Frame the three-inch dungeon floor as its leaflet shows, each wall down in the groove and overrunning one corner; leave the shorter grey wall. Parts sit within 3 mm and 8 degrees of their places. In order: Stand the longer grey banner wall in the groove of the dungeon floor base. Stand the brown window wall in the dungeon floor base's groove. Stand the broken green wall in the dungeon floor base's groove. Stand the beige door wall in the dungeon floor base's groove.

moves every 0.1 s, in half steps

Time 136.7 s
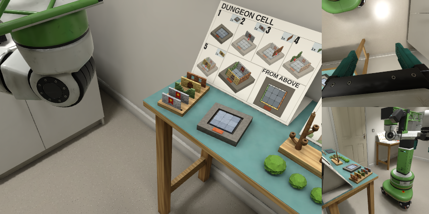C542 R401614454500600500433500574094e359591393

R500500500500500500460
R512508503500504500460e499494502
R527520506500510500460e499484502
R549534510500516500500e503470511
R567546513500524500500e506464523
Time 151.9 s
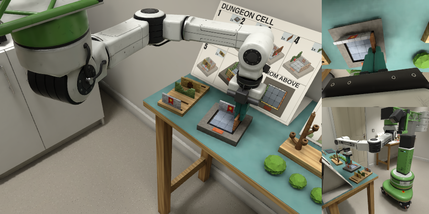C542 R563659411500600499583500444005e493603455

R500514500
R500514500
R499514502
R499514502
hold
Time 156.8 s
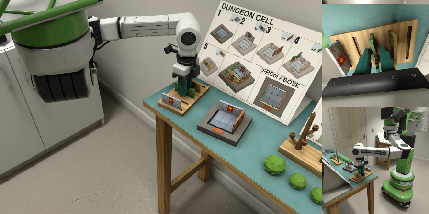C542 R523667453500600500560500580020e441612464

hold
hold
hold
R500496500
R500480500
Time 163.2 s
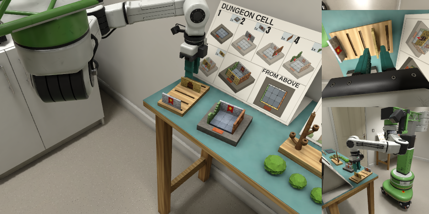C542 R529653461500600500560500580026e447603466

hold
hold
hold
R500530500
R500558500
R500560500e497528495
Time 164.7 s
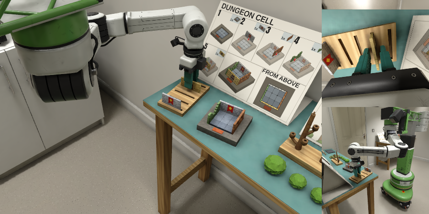C542 R529664462500600500560500580026e447609465

hold
hold
hold
hold
hold
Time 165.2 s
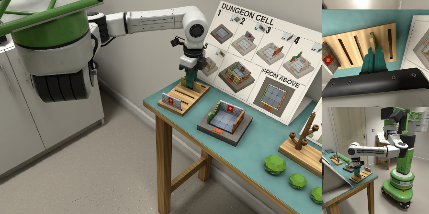C542 R529664462500600500560500580006e447609465

R500490500
R500472500
R502452492
R506436481
R514434458
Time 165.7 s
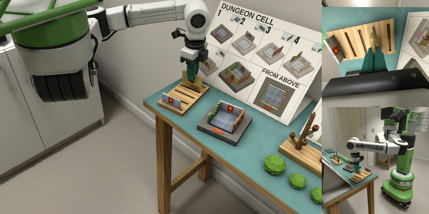C542 R530654459500600500560500580006e448605466

R524444432500498500500e536470504
R532460411e549478502
R533472406500498500500e556484499
R534482402e563472497
R536488402500498500500e568466495
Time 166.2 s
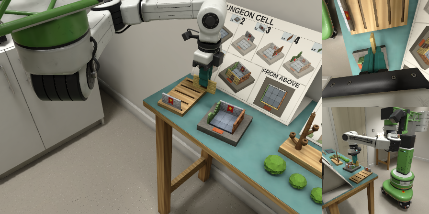C542 R538645435500600501559499581006e461599466

R536492402498496499500e572478489
R535500400e575494484
R531504405e574500482
R529508413500498500500
R524514432
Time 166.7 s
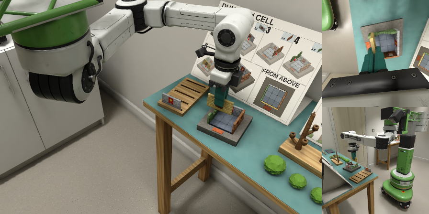C542 R547646411500600500557500582006e480596462

R518518451
R510516472
R505508489
R501502498
hold
hold
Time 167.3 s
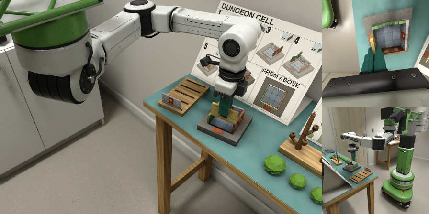C542 R549649406500600500557500582006e486598459

R500518500
R499538502
R499546504
R498542508e492520500
R498530506e494510500
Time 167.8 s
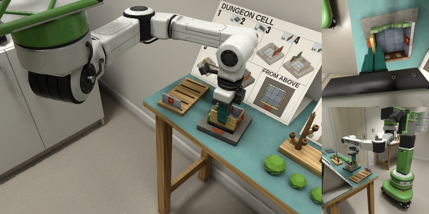C542 R549658407500600500556500583006e485603459

R499518502
R500514500
R500514500
R501516498
R501514498
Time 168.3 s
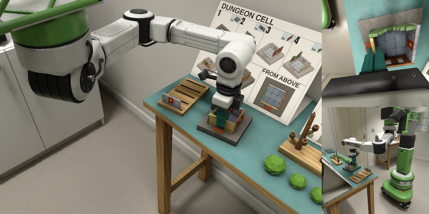C542 R549662407500600500556500583006e484605459

hold
R500504500
hold
hold
R500504500500500500528
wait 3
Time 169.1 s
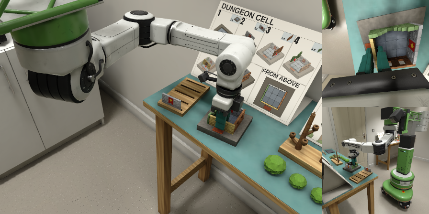C542 R549664407500600500556500583019e485606459

hold
hold
hold
hold
R500484500
R500456500
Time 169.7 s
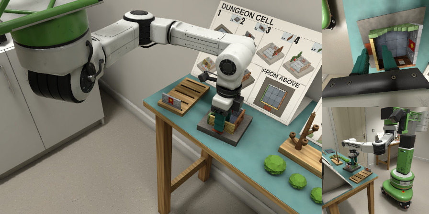C542 R549663407500600500556500583034e485605459

R503430503
R509412511e505446505
R521410523e510442501
R530416532e508448500
R530430532
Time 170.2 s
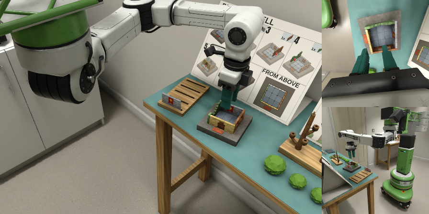C542 R553642411500600500557500583034e486593460

R521444523
R511464512
R505484504
hold
R500500500
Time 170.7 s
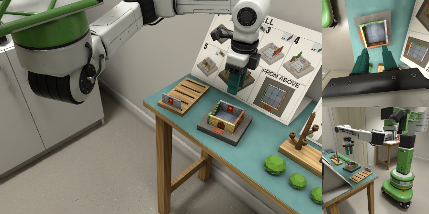C542 R556633414500600500557500582034e488588459

hold
hold
hold
hold
hold
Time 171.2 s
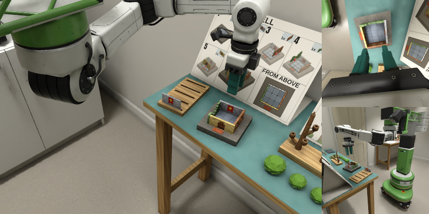C542 R556633415500600500557500583034e488589459

hold
hold
hold
hold
hold
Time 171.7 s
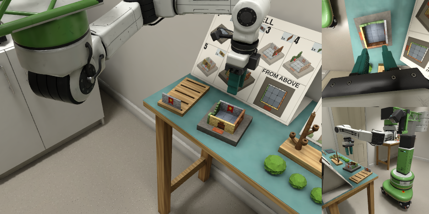C542 R556633415500600500557500583034e488589459

done
